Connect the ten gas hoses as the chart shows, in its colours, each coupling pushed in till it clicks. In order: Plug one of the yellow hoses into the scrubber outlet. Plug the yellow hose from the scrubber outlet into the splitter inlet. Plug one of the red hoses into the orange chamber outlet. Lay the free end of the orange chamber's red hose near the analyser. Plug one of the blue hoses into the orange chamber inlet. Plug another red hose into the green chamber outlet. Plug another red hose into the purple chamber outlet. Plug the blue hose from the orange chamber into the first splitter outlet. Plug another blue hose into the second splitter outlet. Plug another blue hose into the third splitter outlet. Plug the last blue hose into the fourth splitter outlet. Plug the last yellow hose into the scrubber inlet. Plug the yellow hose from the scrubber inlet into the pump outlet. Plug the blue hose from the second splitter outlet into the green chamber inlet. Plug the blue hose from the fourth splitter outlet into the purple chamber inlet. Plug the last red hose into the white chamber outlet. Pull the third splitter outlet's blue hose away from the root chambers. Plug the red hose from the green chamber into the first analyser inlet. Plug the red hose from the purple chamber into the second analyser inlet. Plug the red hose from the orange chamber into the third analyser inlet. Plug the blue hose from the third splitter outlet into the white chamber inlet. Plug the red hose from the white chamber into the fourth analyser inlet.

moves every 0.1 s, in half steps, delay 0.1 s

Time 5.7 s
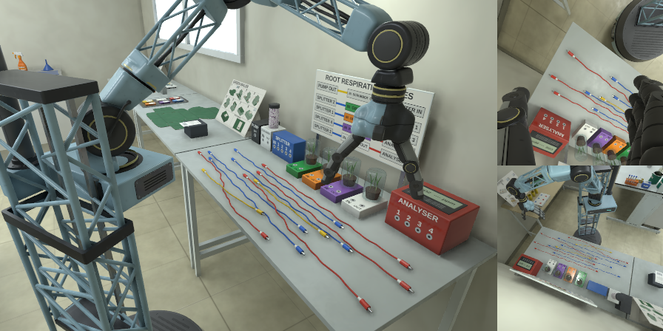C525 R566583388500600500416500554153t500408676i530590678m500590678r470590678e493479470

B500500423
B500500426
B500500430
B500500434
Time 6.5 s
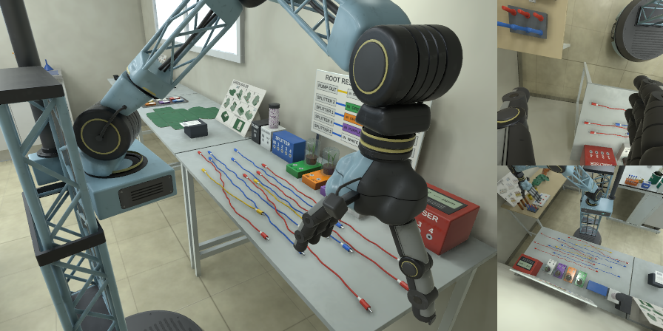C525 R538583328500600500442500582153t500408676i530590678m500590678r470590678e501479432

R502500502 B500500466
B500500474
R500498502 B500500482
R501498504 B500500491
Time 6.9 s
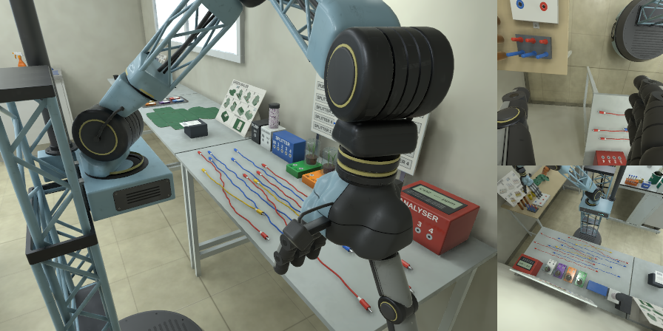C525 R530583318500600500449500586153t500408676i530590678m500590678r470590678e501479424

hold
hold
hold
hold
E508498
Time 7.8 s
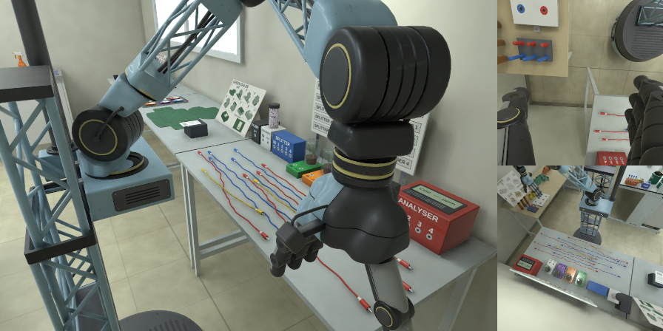C525 R529583317500600500450500586153t500408676i530590678m500590678r470590678e501479424

E610474
E587479
E553487
hold
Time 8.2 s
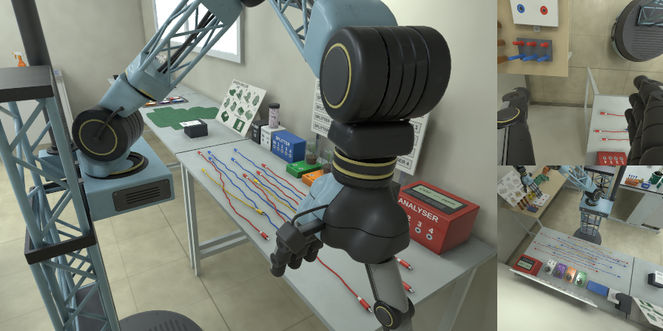C525 R529583318500600500450500586153t500408676i530590678m500590678r470590678e501479424

hold
R498500499
hold
hold
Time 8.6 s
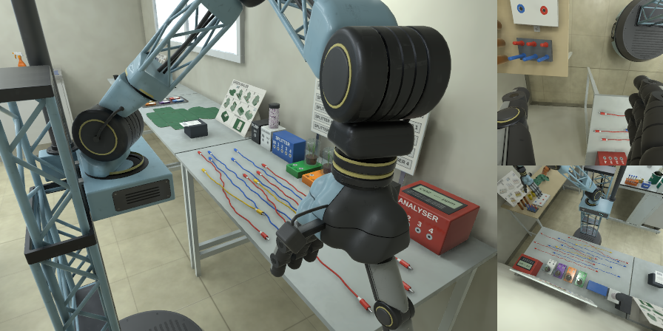C525 R529583317500600500450500586153t500408676i530590678m500590678r470590678e501479424

hold
Ri500501500r500501500
Ri500508497r500508497
Ri500517491r500517491
Ri500528483r500528483
Ri500523485r500523485
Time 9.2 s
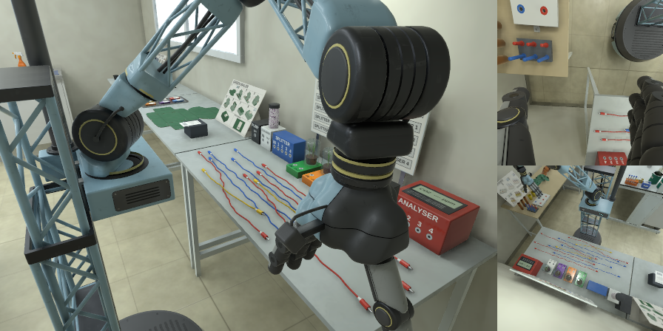C525 R529583317500600500450500586153t500408676i530602673m500590678r470602673e501479424

Ri500517487r500517487
Ri500509493r500509493
hold
hold
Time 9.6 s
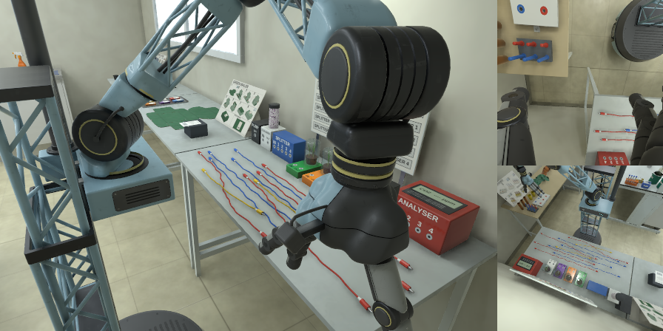C525 R529583317500600500450500586153t500407676i530624658m500590678r470624658e501479424

R507496526509518489500t500503500m500498500
R512494555519534475500t500506500m500494500
R514492572525544469500t500509500m500491500
R513492579531550472500t500510500m500490500
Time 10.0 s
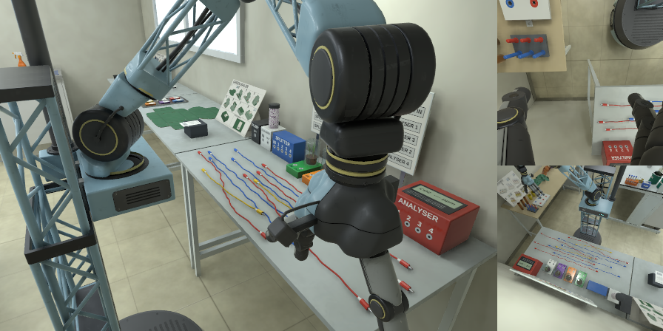C525 R531582325512599507464497593151t500412676i530625657m500585679r470625657e496474426

R518494583537552474500t500510499m500490499
R519494586538552475500t500509499m500490499
R519494587541550480500t500507500m500490500
R518492589544550483500t500506500m500490500
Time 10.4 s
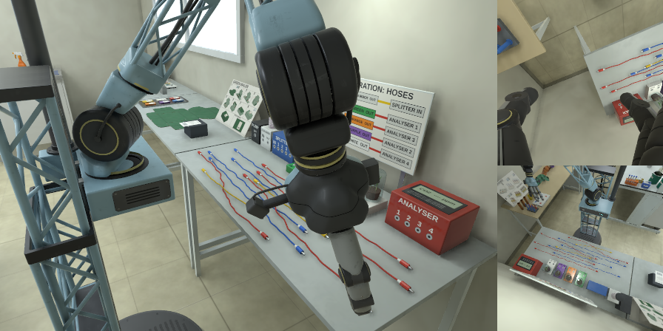C525 R536581343535591522499477597125t500424676i530625657m500572678r470625657e487467429

R522494591545548486500t500506500m500489500
R521494593548548489500t500507500m500489500
R521492597550546494500t500508500m500489500
R523494598551546497500t500508500m500489500
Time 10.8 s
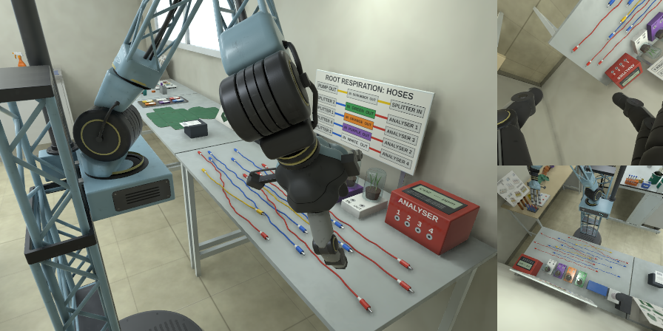C525 R541579362553578534529447580106t500430676i530625657m500559678r470625657e480461433

R524494600551544501500t500509499m500488499
R523492602552542504500t500509500m500488494
R525492603554538505500t500509500m500488489
R526492606555538507500t500509500m500489485
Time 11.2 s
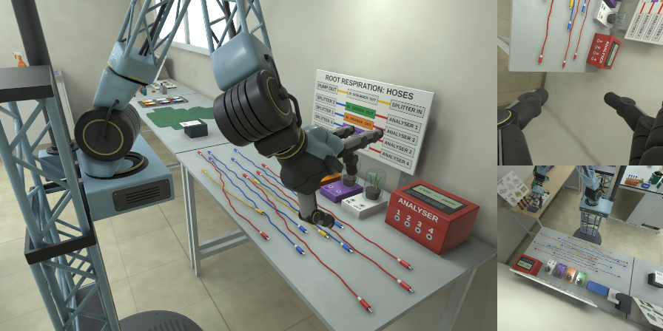C525 R546578383564565541550424542081t500440676i530625657m500544674r470625657e473457439

R526492606556536512500t500509500m500490488
R527492610555534514500t500509498m500491493
R529492611556532516500t500510493m500490498
R530490613557530519500t500511488m500494499
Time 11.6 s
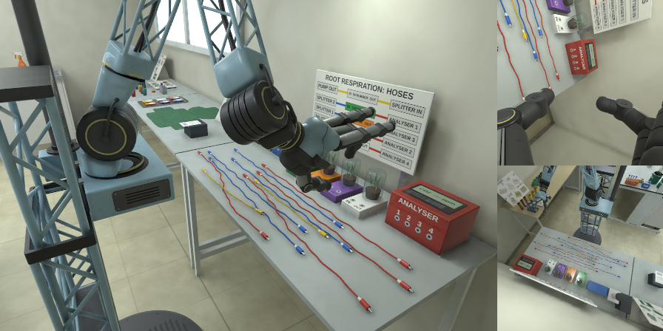C525 R552576406570553547562422495058t500450675i530625657m500531661r470625657e466454444

R530492613556526521500t500511484m500494499
R529490615556526521500t500510488m500495500e482494527
R531492616557524525500t500509493
R530490618557522525500t500507498
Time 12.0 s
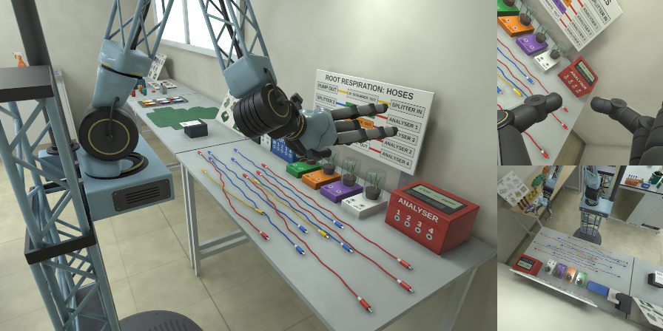C525 R559574430573544552568444452036t500465659i530625657m500524660r470625657e461452449

R530490618556522527500t500506500
R529490615553520528500t500506501
R528490606550518527500t500506501
R523492587541514521500t500505500
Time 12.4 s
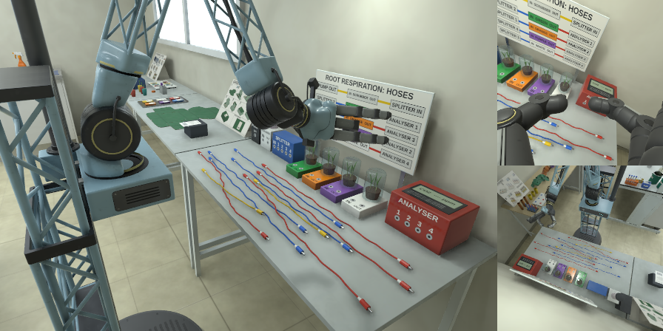C525 R565572455573537557566484426027t500472658i530625657m500522660r470625657e459452453

R514496551523508512500t500502499i500499501m500495498r500499501
Ri500499500m500499500r500499500
Rm500498499
R501500498500500500500t500501500i500501499m500502500r500501499
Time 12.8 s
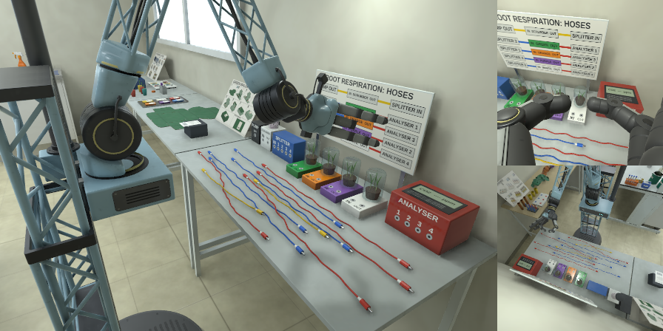C525 R568571464574534559562500422022t500475657i530623658m500520660r470623658e459452455

R500500500m500502500
hold
R498502499498500499500
R498520499484500496500
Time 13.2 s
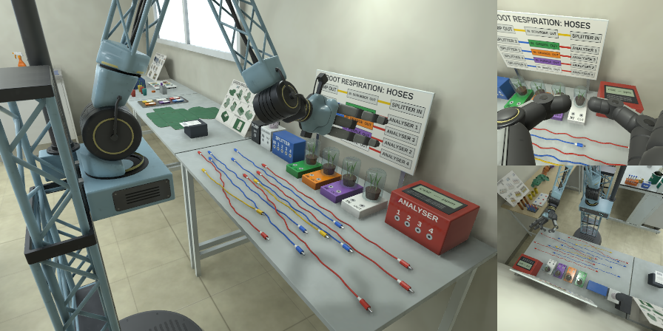C525 R568571464574534559562500422023t500476658i530625656m500521660r470625656e459452455

R496540498466500493500e500506526
R494558498452498491500
R494568500443496492500
R493572497439492495500
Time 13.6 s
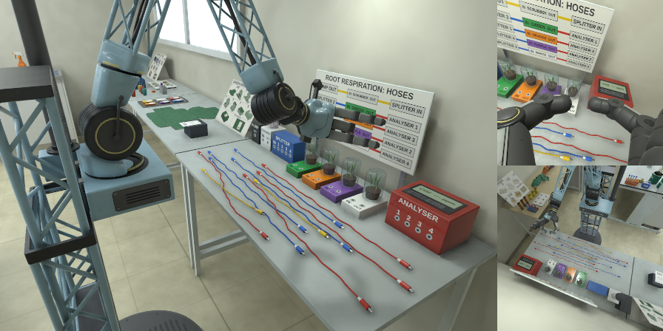C525 R567580463575544549563477426023t500476658i530625657m500522660r470625657e459453461

R492572499438488499500
R492572499439486501500e505518562
R494572500440482504500e508524572
R496570500441478508500e509528573
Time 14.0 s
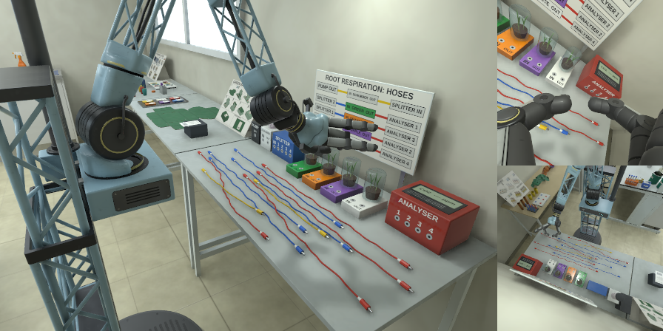C525 R565596463572562533568448449023t500476658i530625657m500522660r470625657e462458474

R494570498442476511500
R495570496445474514500
R494572498448472518500
R494574498450470523500
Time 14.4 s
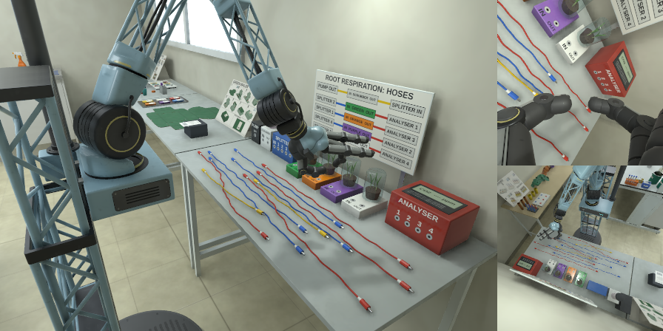C525 R564612462561578517579441488023t500476658i530625657m500522660r470625657e466465487

R495574496453468524500e532536532
R497564497462470524500e537530515
R499554497471474523500
R499548497477478521500e535528514
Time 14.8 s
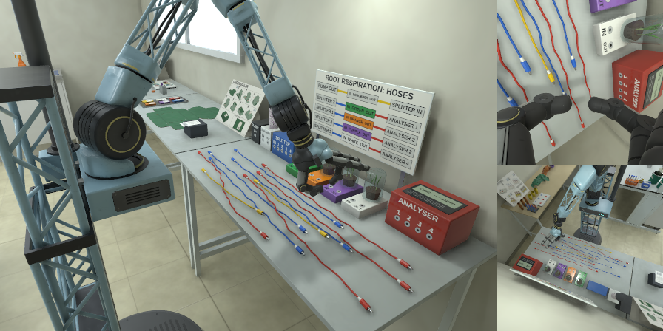C525 R563627461544590503587456523023t500476658i530625657m500522660r470625657e473471491

R497552497480476522500e533554552
R496558500482472527500e535572568
R496562499485470531500
R499568493489470532500
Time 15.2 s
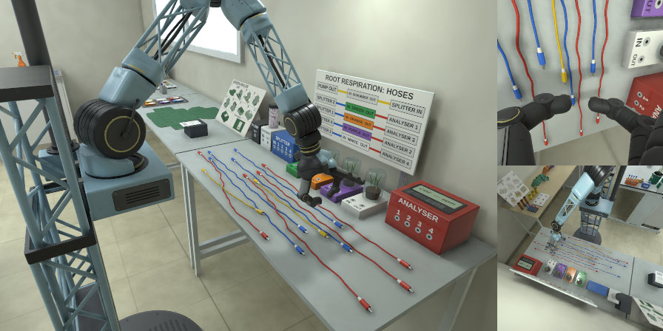C525 R562638461527596497586477545023t500476658i530625657m500522660r470625657e481485502

R499574493493470534500
R497566497497482523500
R497550497499494508500
R496526498
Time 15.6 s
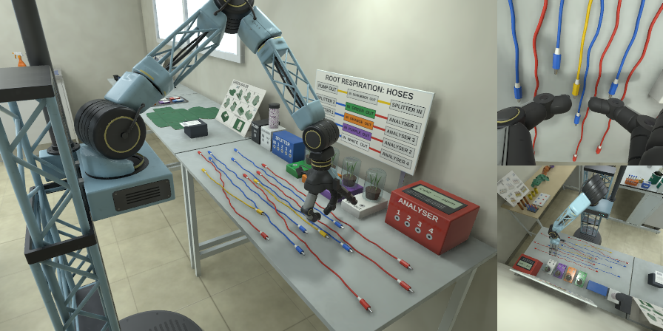C525 R561653459509600496580495560023t500476658i530625657m500522660r470625657e491499507

hold
hold
hold
R500500500
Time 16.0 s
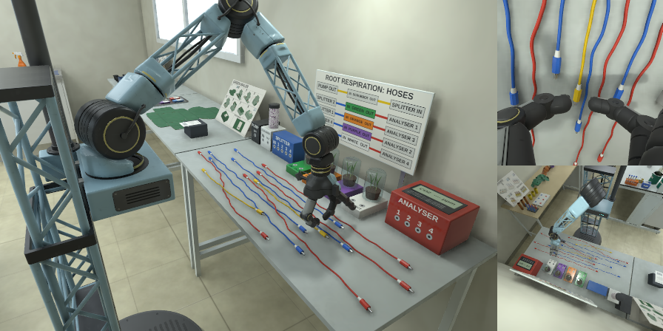C525 R561655459510599496580495560023t500476658i530625657m500522660r470625657e492499507

R503504499500502500500
R504506495500504500500
R503508493502506501500
R503508493502508501500
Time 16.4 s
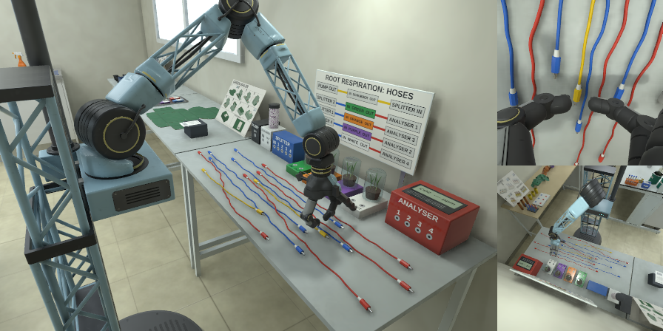C525 R562656459509599496581495558023t500476658i530625657m500522660r470625657e493500507

R502508494500508500500
R502508496500506500500
R500510494500506500500
R501510492500506500500
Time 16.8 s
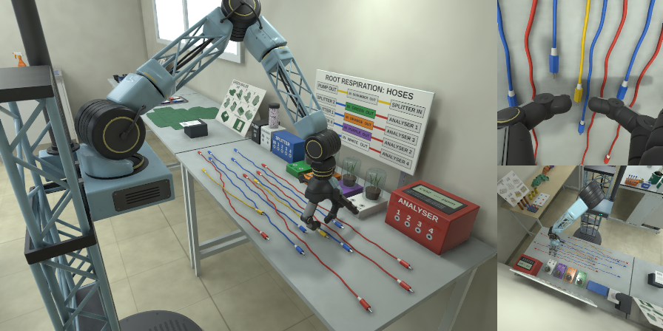C525 R562657458509600496584495554023t500476658i530625657m500522660r470625657e494502507

R503510493500506500500
R502508494500506500500
R502508494
R502510496500504500500
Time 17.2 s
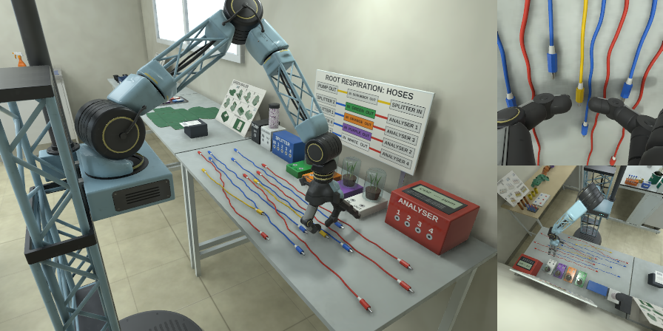C525 R562660456508600495586495550023t500476658i530625657m500522660r470625657e496504507

R501510498
R500510500
R500508500
R500508500e505498493
